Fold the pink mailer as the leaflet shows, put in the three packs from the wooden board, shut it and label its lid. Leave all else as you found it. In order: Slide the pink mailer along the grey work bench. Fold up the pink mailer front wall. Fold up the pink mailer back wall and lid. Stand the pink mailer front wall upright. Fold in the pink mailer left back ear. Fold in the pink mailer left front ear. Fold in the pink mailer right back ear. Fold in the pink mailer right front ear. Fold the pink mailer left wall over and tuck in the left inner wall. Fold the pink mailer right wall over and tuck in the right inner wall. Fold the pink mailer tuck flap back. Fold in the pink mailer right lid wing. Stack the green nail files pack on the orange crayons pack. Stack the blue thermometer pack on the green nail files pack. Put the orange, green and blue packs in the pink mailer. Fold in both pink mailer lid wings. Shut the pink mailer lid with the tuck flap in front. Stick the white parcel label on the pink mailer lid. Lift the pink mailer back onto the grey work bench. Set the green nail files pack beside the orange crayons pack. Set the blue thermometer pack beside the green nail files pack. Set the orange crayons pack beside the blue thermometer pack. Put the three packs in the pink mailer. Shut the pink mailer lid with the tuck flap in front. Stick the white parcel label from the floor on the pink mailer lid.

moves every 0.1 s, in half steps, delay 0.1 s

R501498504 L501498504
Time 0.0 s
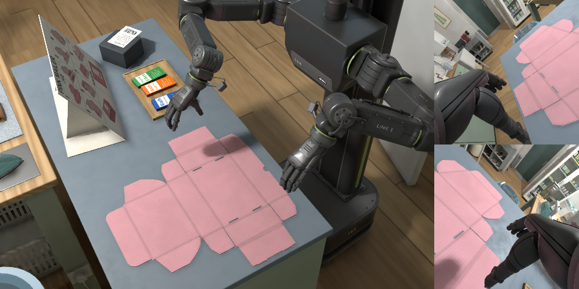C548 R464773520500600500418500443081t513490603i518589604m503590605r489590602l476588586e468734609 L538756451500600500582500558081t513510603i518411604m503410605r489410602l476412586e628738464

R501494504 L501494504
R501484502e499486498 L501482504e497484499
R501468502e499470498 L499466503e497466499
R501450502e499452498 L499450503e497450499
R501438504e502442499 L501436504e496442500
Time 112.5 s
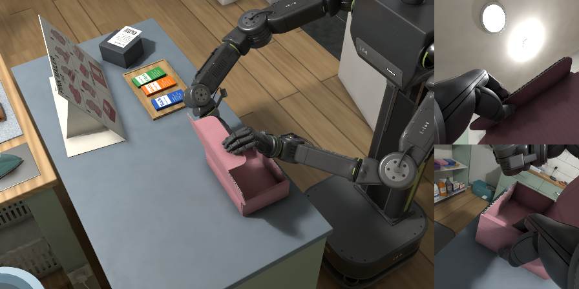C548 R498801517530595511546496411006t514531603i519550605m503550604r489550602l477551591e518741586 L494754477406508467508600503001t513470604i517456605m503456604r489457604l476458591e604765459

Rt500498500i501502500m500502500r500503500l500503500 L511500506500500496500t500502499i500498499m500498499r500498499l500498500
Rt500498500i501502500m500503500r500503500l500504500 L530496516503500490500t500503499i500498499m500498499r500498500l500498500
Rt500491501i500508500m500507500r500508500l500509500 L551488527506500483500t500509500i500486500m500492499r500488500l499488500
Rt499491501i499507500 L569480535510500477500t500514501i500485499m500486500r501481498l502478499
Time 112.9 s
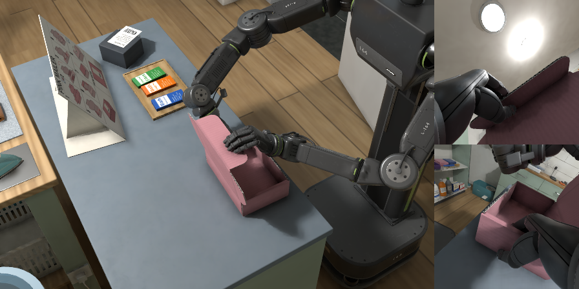C548 R498801517530595511546496411010t513529603i520552605m503553604r489553602l477554591e518741586 L495754478406510467510599503005t513471603i517453605m503453604r489453603l476455592e606766458

R503484503t499492501i498505500m500505501 L579474542512500470500t500518501i500477498m501481500r500472497l504475499e546502474
R508458505 L584470545512500465500t500518501i500482500m501477500r501481498l502477498e539494472
R511434506i499501500 L574482540513504461500t500511500i500489501m501478498r500491500l500490500
R514422508 L551504532511508457500t500505500m500492500l499499501
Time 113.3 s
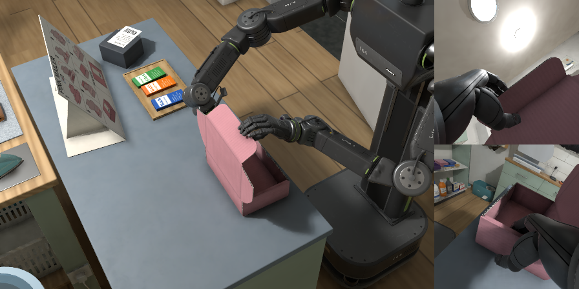C548 R498799518530595512546496411026t513520604i518559605m503559605r489560602l477561591e517740587 L507751484409527468526596510046t513489604i517430604m504432604r489427601l478428591e614767454

R506424510494504500500 L530524523510510455500m499502501l499503501
R494436517486512501500e491472553 L515534516510510455500m499506502l499500500
R480454525475518503500e497486570 L511538513512510454500
R471470531468522506500t500499500 L510538513512512453500l500499500
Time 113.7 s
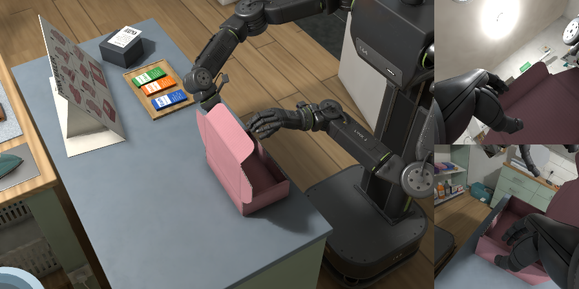C548 R498786519529596506543493410027t512520604i518560605m503559605r489560602l477561591e515734598 L514756489420554476553584514056t512495604i517426605m503426605r490426602l477425592e616763450

R466482535464524506500 L510538513512512453500
R466486533462526506500 L509538512512512453500e483466483
R463488532462526506500 L506538510512512454500e482466486
R465488531462526508500 L505538509510514455500e482464486
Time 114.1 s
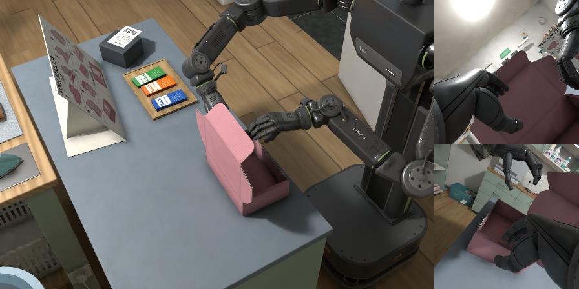C548 R493783523525596485532477408028t512519604i518560605m503559605r489560602l477561591e516735609 L516762491434573484572568515055t513495604i517426605m503427605r490426602l477425592e614760448

R465490531462526508500 L502540506509516456500
R466490533462526508500 L498538501505522457500
R465490531462526506500 L495536498502526461500
R465492526462526506500 L492534495501530463500
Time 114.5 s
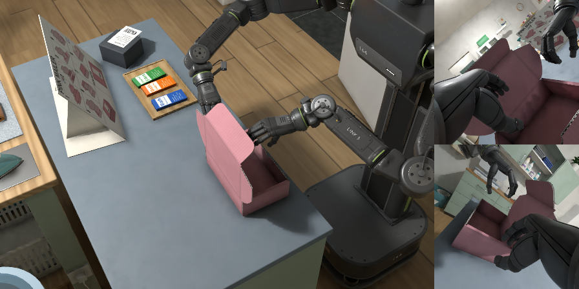C548 R486780528516590458518456412028t512519604i518560605m503559605r489560602l477561591e521741622 L516771492457590494590544509055t513495604i517426605m503427605r490426602l477425592e611752445

R464496518464526506500 L488534492500532466500
R462500506463528504500e525554510 L486532492500534466500
R463504497465530503500e529566497 L486532492500536466500
R461506489464530501500e530574484 L486534492500536466500
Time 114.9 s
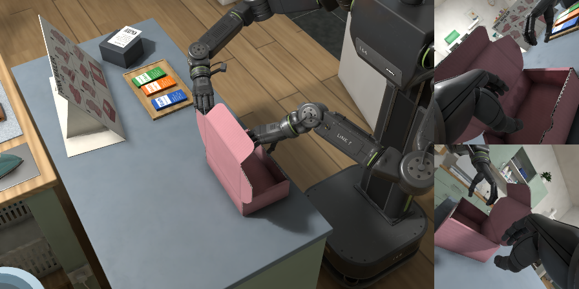C548 R480779531506580441508440420028t512519604i518560605m503559605r489560602l477561591e525746626 L515776491474596499596526493055t513495604i517426605m503427605r489426602l477425592e609748444

R463508487464530501500e531576475 L486548491498534468500
R462508485464530501500e534578465 L486574491498534473500
R456508474468528502500e527574442 L485596489496532480500
R442506456475524501500e515562406 L487612488497530486500
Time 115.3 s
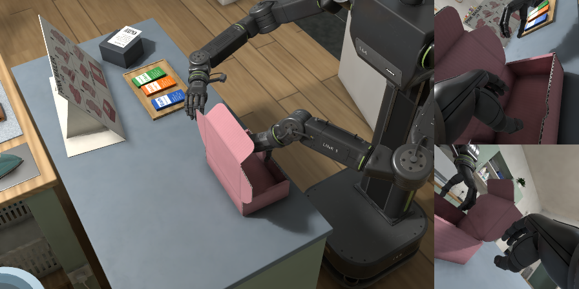C548 R472780528494566425496425434028t512519604i518560605m503559605r489560602l477561591e530758623 L513785490493600501596507473055t513495604i517426605m503427605r489426602l477425592e603743445

R445506453483518500500e503542398 L490606491496522491500
R467504464 L495584493499514496500
L501554497
L504526500
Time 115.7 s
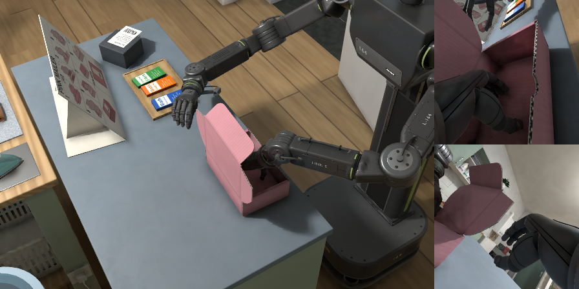C548 R462781521485556419489417445028t512519604i518560605m503559605r489560602l477561591e532766609 L510804488500600501591500458055t513495604i517426605m503427605r489426602l477425592e599748450

hold
Li501501500
Lm501500501
Lt501500501
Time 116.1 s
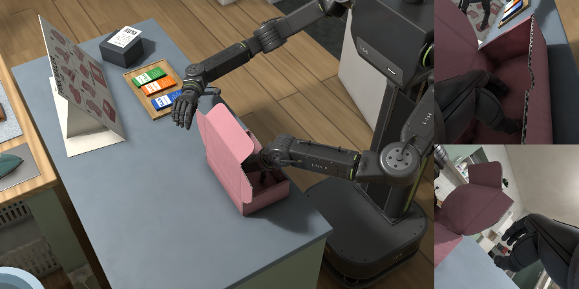C548 R463781521485556419489417445028t512519604i518560605m503559605r489560602l477561591e532766608 L510804488499600500591501458055t512494604i517427605m503427605r489426602l477425592e599749451

Lt501500501
hold
R501498497 Lm501499501
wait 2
R514498486t500504500i500495500m500495500r500495500l500495500
R527498476
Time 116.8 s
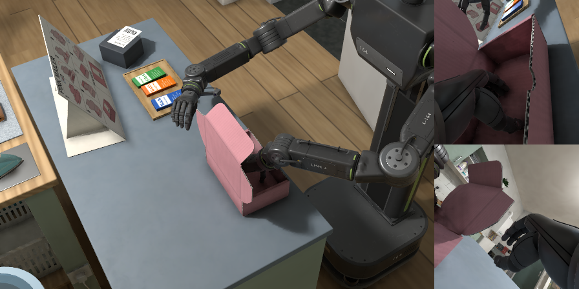C548 R463781521485556419489417445028t512519604i518560605m503559605r489560602l477561591e532766608 L510804488500600500591500458055t512495605i518427605m503427605r489426602l477425592e599748451

R541498473i500495500m500495500r500494500l500495500
R548498481t500503501i500495500m500496500r500496500l500496500
R551500493t500503501 Li500501501m501498502
R554500501t500504500i500498500
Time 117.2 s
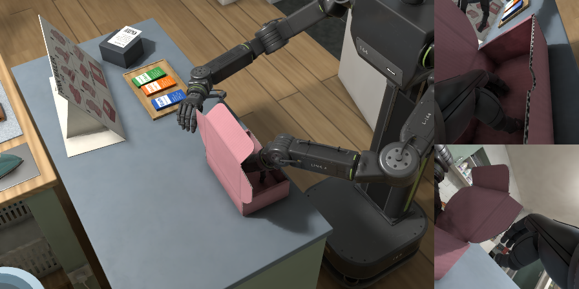C548 R469780517484557419489417445017t513523605i518553605m503553605r489553602l477555591e535769612 L510804488500600500591500458055t512495605i518427605m503427605r489426602l477425592e599748451

R555500498t500504499i500498500m500498500 Lt501499500
R555500493t500502500i500501500m500499500
R554500485e516508524 Lm501497501
R551500478e511506517 Li499500500
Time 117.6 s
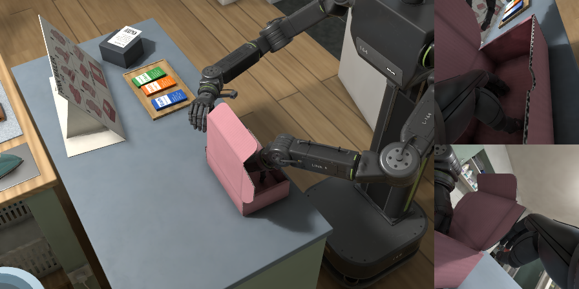C548 R477781518484556419489417445011t513527604i517550605m503551605r489552602l477554591e538771616 L510804488499600500591501458055t512495604i518427606m503428605r489426602l477425592e599749450

R547498471e507506508 Lm501497501
R545500466i501503501e507508497 Li499500499
R538498460e504508488 Lt502499501
R533500453i501504501e500506478 Lm501496501
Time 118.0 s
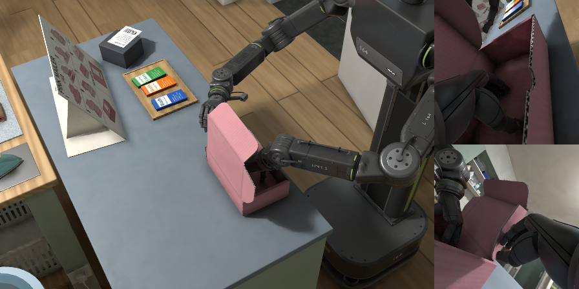C548 R485780514484556419489417445011t513527605i517550605m503551605r489552602l477554591e540772618 L510804488499600500591501458055t512495604i518427606m503428605r489426602l477425592e599749450

R523498448e495504470
R516500449e491504467 Li501499500
R509500462i500504501m500501500e494502474
Ri500502501e496502484 Lt502500500
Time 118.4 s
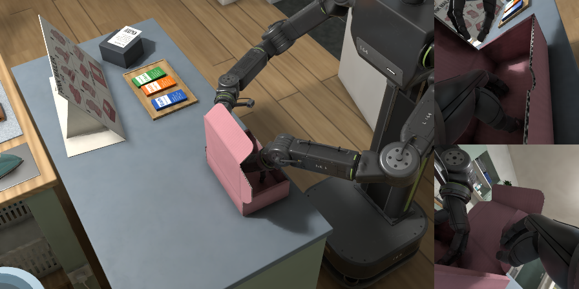C548 R490780505485556419489417445012t513527605i518553605m503550605r489552602l477554591e539773613 L510804488500600500591500458054t513494605i518427605m503427605r489426602l477425592e599749451

Ri500499500
Rm500502501
Ri500498499r501502500
Rm500502501
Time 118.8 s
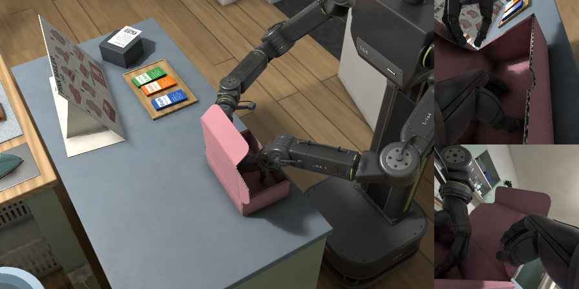C548 R490780504484556419489417445012t513527605i518553606m503551605r489551602l477554591e539773612 L510804488499600500591500458055t513494605i518427605m503427605r489426602l477425592e599749451

Rr500502501 Lm501496501
R498500511t500495499i500505500m500508500r500507501l500505500
R492500535t500490500i500510501m500511500r500514501l500510500
R482500559t500485500i500515500m500517499r501520500l500513501 Lt501500500
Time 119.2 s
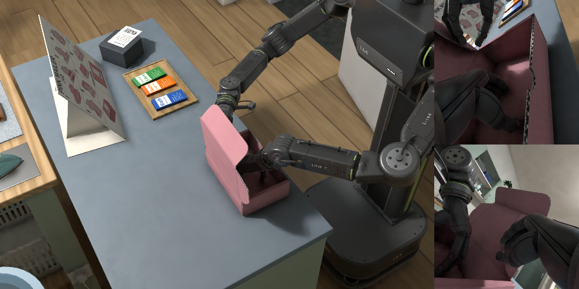C548 R490780505485556419489417445021t513523604i518557605m503556605r490558602l476558591e540773614 L510804488499600500591500458055t513494605i518427605m504427605r489426602l477425592e599749451

R471500569t500482500i500517500m501522499r500518499l499517500e507492540
R465500576502498499500t500485500i499518500m500518500r500512499l501512500e500482543 Lt501501500
R466496578508494499500i499515499m500508501r499506500l501507499
R475492574517486500500 L507494502
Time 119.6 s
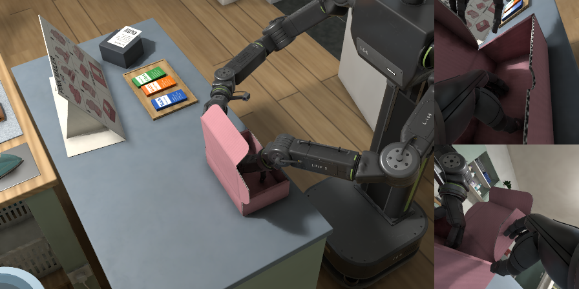C548 R485780518486558419490418443060t512505605i517577605m504578605r490576602l477576592e540771621 L510804488499600500591501458055t513494604i518427605m504427605r489426602l477425592e599749451

R492486568525480499500i500500499l500502499 L514452503m500496501
R506482560532476498500i500496501m500499500 L524408501
R520480557535474497500 L538378498500496500500t499500500m500501500
R529480553540476497500 L561382491500494500500m500503499e539444452
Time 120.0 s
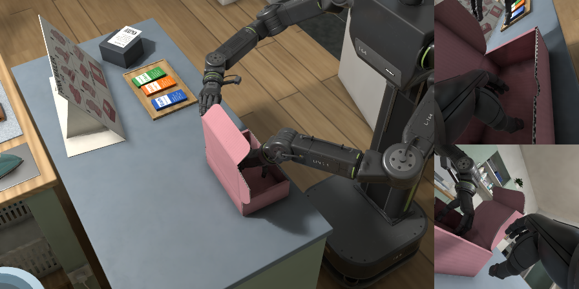C548 R484778529496570429497429430061t512503605i517577606m504576605r489577602l477574592e535760631 L513793488500600500591500459057t514495605i518427605m504423606r489426602l477425592e602744446

R538484548544480498500 L585400480500490500500
R546488542547486499500 L606428469500488500500
R556492534547492499500 L620452460501488497500
R563492529548496501500 L629472456501488497500m499501500
